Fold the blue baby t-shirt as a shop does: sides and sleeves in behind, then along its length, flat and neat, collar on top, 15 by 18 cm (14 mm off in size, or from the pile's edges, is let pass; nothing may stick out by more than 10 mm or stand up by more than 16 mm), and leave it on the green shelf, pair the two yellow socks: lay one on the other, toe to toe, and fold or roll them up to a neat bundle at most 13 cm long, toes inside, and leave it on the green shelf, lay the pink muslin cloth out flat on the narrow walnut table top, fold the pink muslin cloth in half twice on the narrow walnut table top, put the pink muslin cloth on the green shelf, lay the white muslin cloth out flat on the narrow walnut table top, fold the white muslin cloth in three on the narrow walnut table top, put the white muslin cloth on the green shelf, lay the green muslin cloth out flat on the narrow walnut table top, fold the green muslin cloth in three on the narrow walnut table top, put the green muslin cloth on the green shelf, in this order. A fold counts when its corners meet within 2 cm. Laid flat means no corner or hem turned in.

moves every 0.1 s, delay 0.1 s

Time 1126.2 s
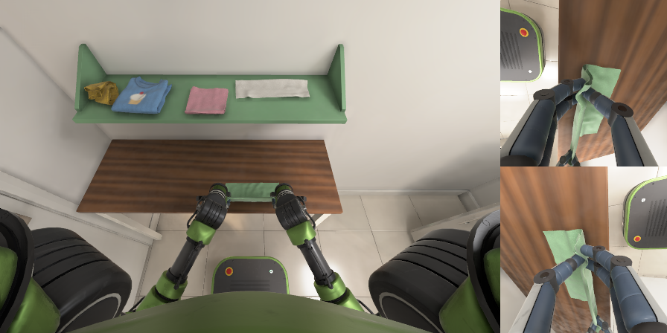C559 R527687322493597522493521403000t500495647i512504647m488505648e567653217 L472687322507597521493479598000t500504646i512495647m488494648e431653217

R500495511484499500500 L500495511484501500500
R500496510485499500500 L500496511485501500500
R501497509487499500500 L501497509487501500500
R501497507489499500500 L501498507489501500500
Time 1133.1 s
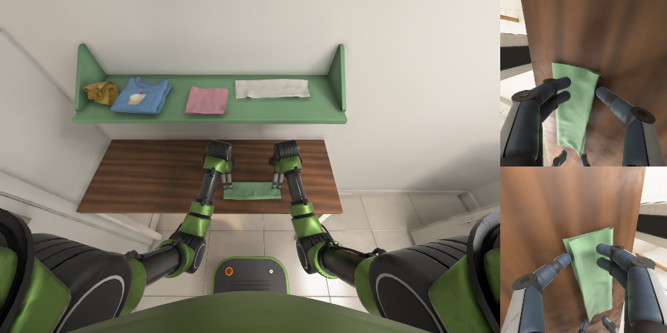C559 R528695347493594467496467406037t500472645i512526646m488527647e549654265 L473695346507594467496534594037t500528645i512473646m488473646e450653265

R500483501508500500500 L500483502508500500500
R498480493510500500500 L501480494510500500500
R496482484510500500500 L503481484510500500500
R494484477510500500500 L504484478510500500500
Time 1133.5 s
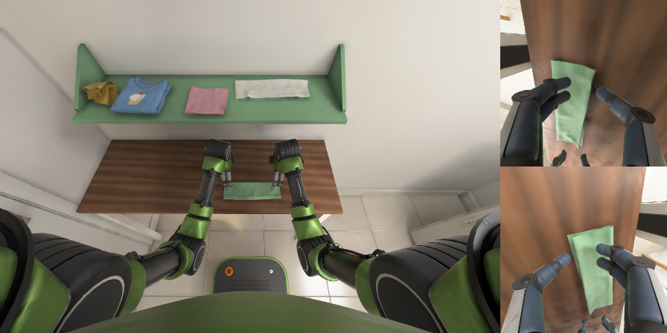C559 R532691346493597477495476403037t500472645i512526646m488527647e553656262 L478691346507597477496524597037t500528645i512473646m488473646e453655263

R493490474509500500500 L506490475509500500500
R493494473508500500500 L506494474508500500500
R492499475506500500500 L506499476507499500500
R493501477505500500500 L506501477
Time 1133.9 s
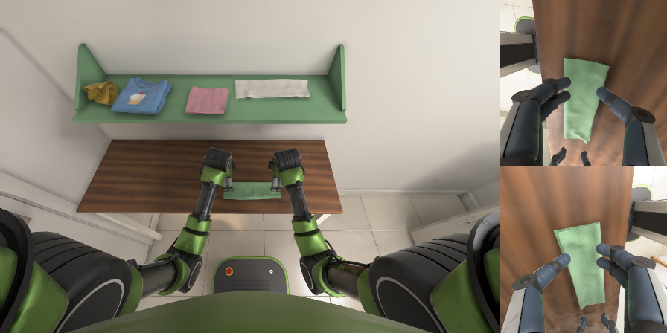C559 R525688338493599485496484401037t500472645i512526646m488527647e552656250 L475688338507599485495516599037t500528645i512473646m488473646e447656251

R493502480504500500500 L505502480504500500500
R495502483504500500500 L504503483503500500500
R496503487 L503503487503500500500
R497503490 L502502490
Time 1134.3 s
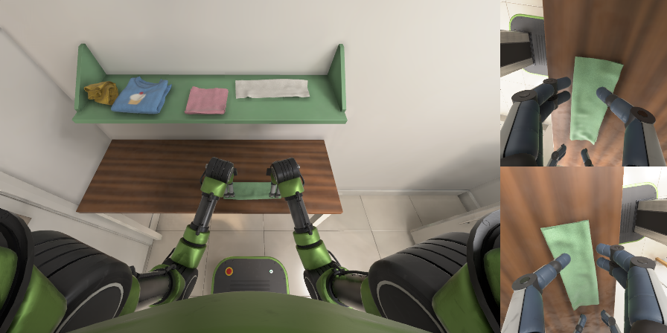C559 R523689332493599489496489401037t500472645i512526646m488527647e554657243 L477689332507599489495511599037t500528645i512473646m488473646e445657244

hold
L501500497
hold
hold
R499500498 L502500498
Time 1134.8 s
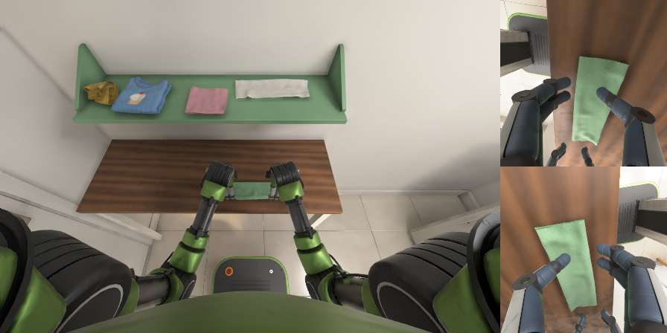C559 R523689332493599489496489401037t500472645i512526646m488527647e554657242 L477689332507599490495511599037t500528645i512473646m488473646e444657243

R497500498 L504501498
R493502497 L508502497
R491503497 L511504496
R488506497 L514506495
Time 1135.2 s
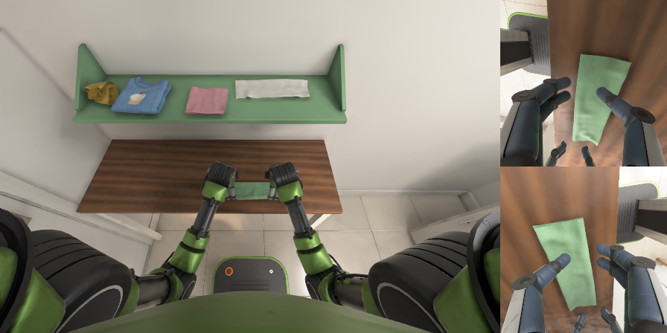C559 R521690331493599489496489401037t500472645i512526646m488527647e554657242 L479690331507599489495511599037t500528645i512473646m488473646e444657243

R488508496 L515508494
R488512496 L514511494
R490514496 L512514494
R493516497 L508516495
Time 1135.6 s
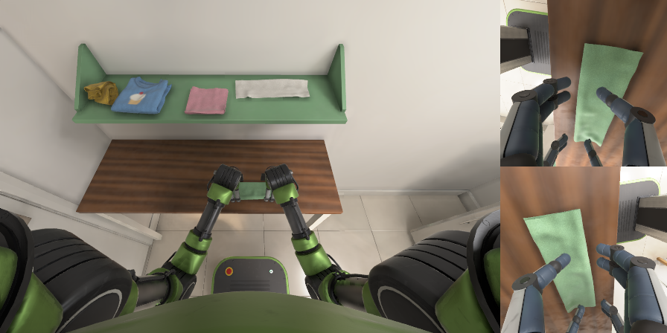C559 R518693330493599489496489401037t500472645i512526646m488527647e554657242 L484693329507599489495511599037t500528645i512473646m488473646e444657242

R496516497 L504516496
R499515497 L501515497
R500513497 L500513498
R500510497 L500510498
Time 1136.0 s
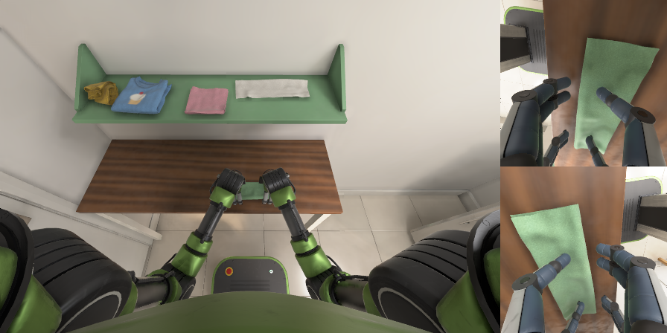C559 R517699329493599489496489401037t500472645i512526646m488527647e555657241 L485699329507599489495511599037t500528645i512473646m488473646e444657241

R500507498 L500507497
hold
hold
R500502498 Lt500500501
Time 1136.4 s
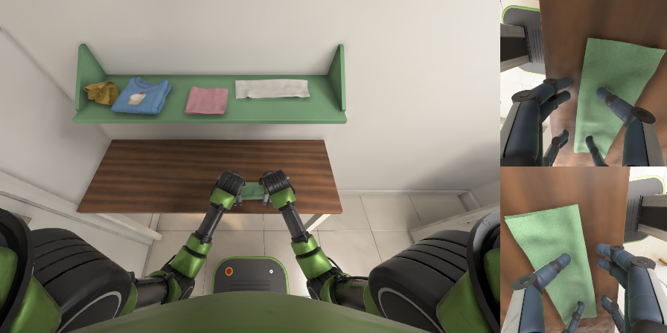C559 R517700329493599490496489401037t500472645i512526646m488527647e555657240 L485700329507599490495510599037t500527645i512473646m488473646e443657241

L500502499
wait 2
R500502497 L500502497t500501501
R500502495t500500501 L500502495
R500502491500500500500 L500502492
R500502488 L500503489
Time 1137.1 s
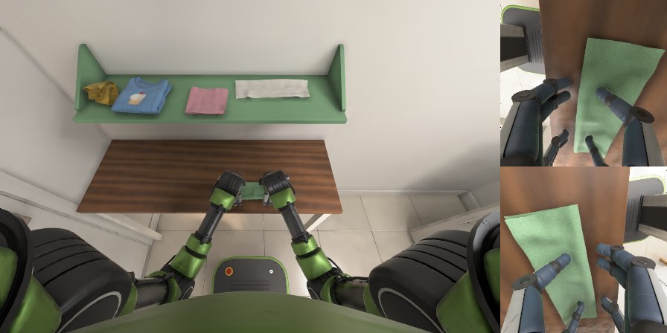C559 R517700329493599490496490401037t500472646i512526646m488527647e555657239 L485700328507599491495510599037t500528646i512473646m488473646e443657240

R500502484 L500503485t500501500
R500502482 L499503482500500500500
R500502480t500501500 L499503480
R500502479 L499503479
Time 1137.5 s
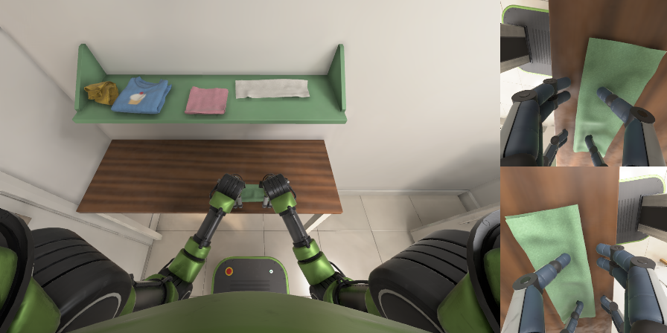C559 R517700325493599491496491401037t500472646i512526646m488527647e557657235 L485700325507599491495509599038t500529646i512473646m488473646e441657237

R500502479500500500500 L499503479t500499500
R500502479 L499503480
R500503480501500500500 L500503481501500500500
R500503481503501500500 L500503482503500500500t500498500
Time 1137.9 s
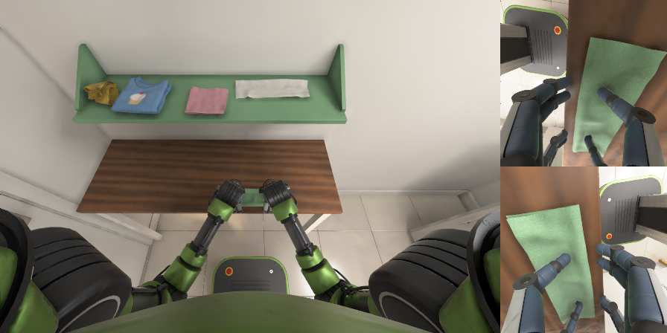C559 R517700319493599492496491400037t500472646i512526646m488527647e560656230 L485700319507599492495508600038t500529645i512473646m488473646e438656232

R500503483507501500500 L500503483507500500500
R500504483510500500500 L500504484510500500500
R500505485513500500500 L499505485512500500500
R500505486514500500500 L499506486514499499500
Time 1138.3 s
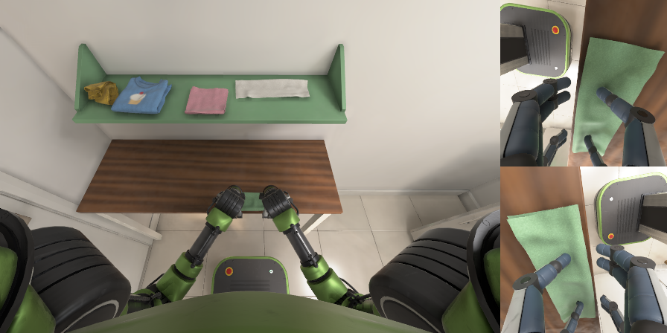C559 R517700314493600500495500400037t500472646i512526646m488527647e566654223 L485700314507600500495500600037t500528645i512473646m488473646e432655225

R500506487515501500500 L500506486515499499500
R500506488515500500500 L500506487515500499500t500499501
R500506488515500500500 L500506488515500500500
R500506489515500500500 L500506489514500500500
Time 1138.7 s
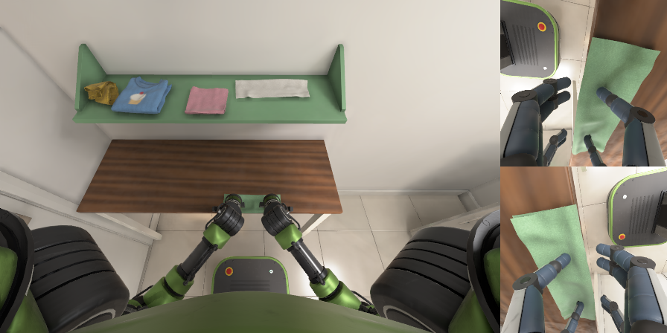C559 R517702311493598517494516401038t500472646i512526646m488527647e575651218 L485702311507598517494484598038t500528646i512473646m488473646e423652220

R500506489515501500500t500502499 L500506490514499500500
R500506490515501500500 L500506490514499500500
R500505491514501500500 L500506491514499500500t500497499
R500505493513500500500 L499506493513500500500t500496499
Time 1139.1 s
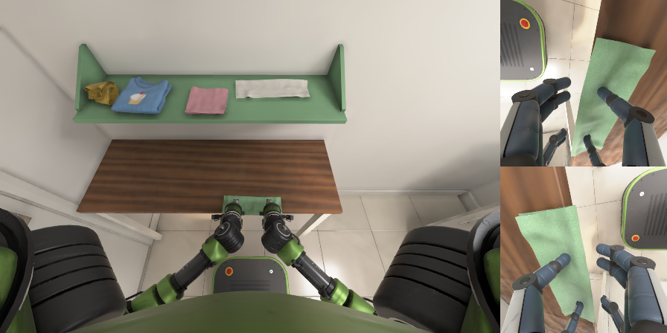C559 R517703309494594533493532406037t500472645i512526646m488527647e584648217 L485703309507594532493468595039t500529646i512473646m488473646e415650219

R500504494511500500500 L500505494511500500500
R500503496509500500500 L500504495509500500500
R500502497507500500500 L500503496507500499500t500497499
R500502498505500500500 L500503498505500500500t500497499
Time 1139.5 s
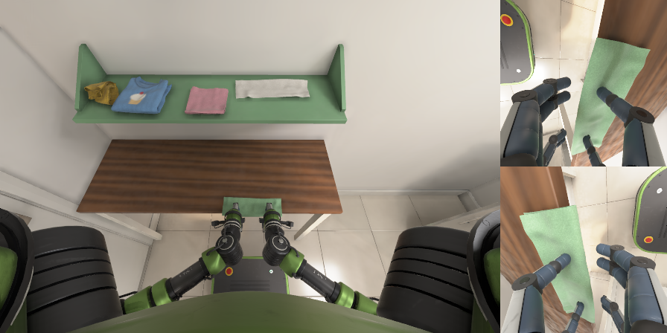C559 R517704307494590544493543410037t500472645i512526646m488527647e589647218 L485704307506590544493457590038t500528646i512473646m488473646e411648221

Rt500501500
L500502499501500500500
Rt500501501
L499501499
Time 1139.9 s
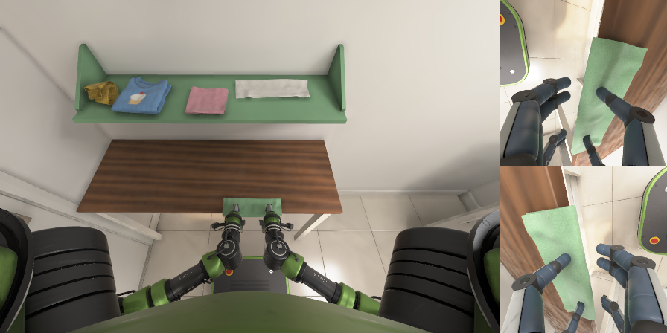C559 R517704307494588547493547412037t500472645i512526646m488527647e590647219 L485704307507588547493453588037t500527645i512473646m488473646e410648221

hold
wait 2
R500501500501500500500 L499501500501500500500
R500501499502500500500 L499501500502500500500
R501501499504500500500t500501499 L499502499504500500500
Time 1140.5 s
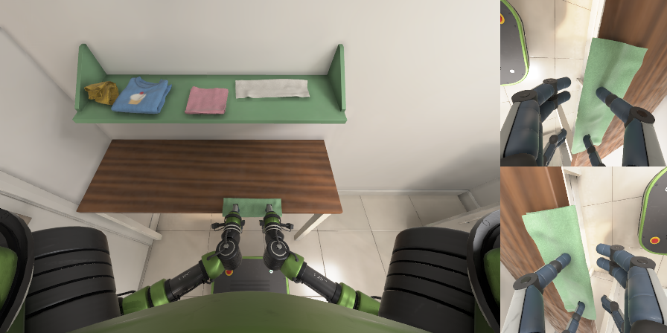C559 R517704307493588548493547412037t500472646i512526646m488527647e590647219 L485704307507588548493453588036t500527645i512473646m488473646e409648221

R501501499506500500500 L498501499506500500500t500499500
R501501499509499500500 L498501498509500501500
R501501499511499500500t500501500 L498501498511500501500
R502501499513500499500 L498501499513500501500
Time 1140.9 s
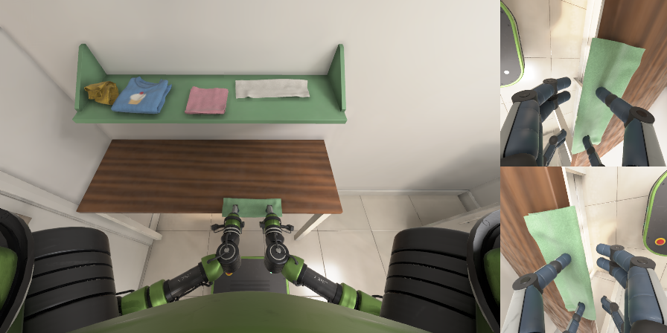C559 R517704307493584554494553416036t500473645i512526646m488527647e593646221 L484704307507584554493447584036t500526645i512473646m488473646e407648223

R501501499515500499500t500499500 L499501499515500500500t500501500
R501501498516500499500t500499500 L499502499516500500500
R500502499517500500500 L500502499517500500500
R500503499517500500500 L500503499517500500500
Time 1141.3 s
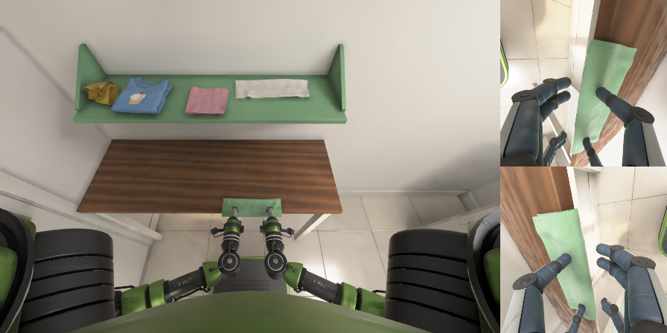C559 R518705307494575566494566425037t500473645i512526646m488527647e595646226 L484705307506575566494434575036t500527645i512473646m488473646e405648228

R500504500517500500500 L501504500517500499500
R499504500517500500500 L500504500516500499500
R500504501516501500500 L500504501516500499500
R500504501516501500500 L500504501516499500500
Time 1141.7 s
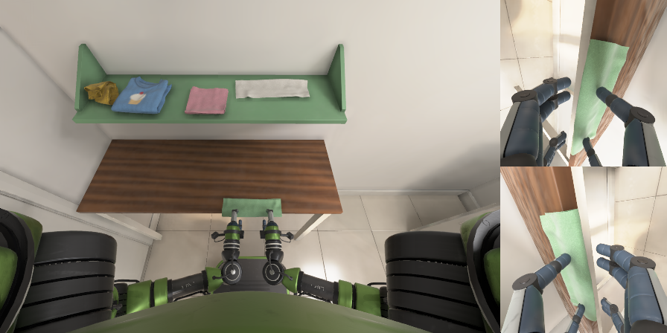C559 R518706307494561579494579439037t500473645i512526646m488527647e594647231 L484706307506561579493421561037t500527645i512473646m488473646e407649232

R500503502516501501500 L500503502517499500500
R499503503517500501500 L501503503517499500500
R500502505517500500500 L500502505516500500500
R499500507515500500500 L501500507515500500500
